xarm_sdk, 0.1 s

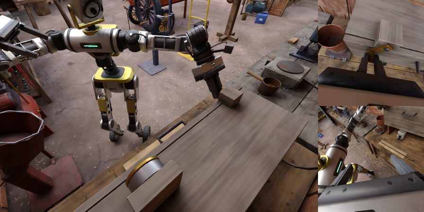R 367 -44 1310, -23 79 -56, 97 22 -10, 110. L 437 613 1172, 48 44 -76, 70 -71 4, 17. Camera 860 452 1550, -67 -9 -73, -10 99 -3
right.set_servo_cartesian([366.5, -44.3, 1310.0, -170.3, -55.2, 94.6])
right.set_gripper_position(850)
left.set_servo_cartesian([437.5, 613.0, 1172.2, 177.2, -40.7, 46.5])
left.set_gripper_position(134)

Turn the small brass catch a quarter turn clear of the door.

right.set_servo_cartesian([365.8, -44.3, 1310.1, -170.4, -55.2, 94.7])
left.set_servo_cartesian([424.5, 625.0, 1190.9, 189.3, -40.5, 39.0])
left.set_gripper_position(0)
